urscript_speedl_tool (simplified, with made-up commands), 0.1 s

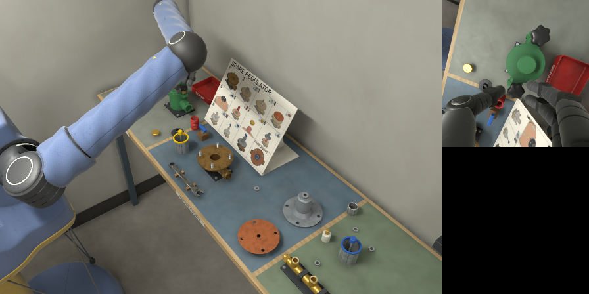R -190 1071 1543, 0 100 0, 59 0 81, 40, tips 0 -32 177, 15 31 178, -15 30 178. Base. Camera 1233, -2 68 73, 100 2 0

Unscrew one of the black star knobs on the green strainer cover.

speedl(in_tool([0.001, -0.006, 0.001, 0.00, -0.01, 0.10]), a=5)
rq_move(189)
set_thumb([0.000, 0.000, 0.000])
set_index([0.000, 0.000, 0.000])
set_middle([0.000, 0.000, 0.000])
set_base([0.000, 0.000, 0.00])
